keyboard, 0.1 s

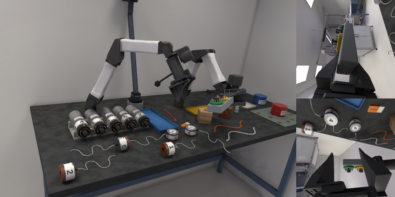R 189 347 1042, 49 81 -33, 45 9 89, 75. L 407 338 1038, -32 -1 -95, 19 98 -8, 34. Camera 541, 3 33 94, 100 -10 0

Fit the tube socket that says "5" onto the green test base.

R> d15 f18 w1 i1 e3 L> d3 r1 w1 x10
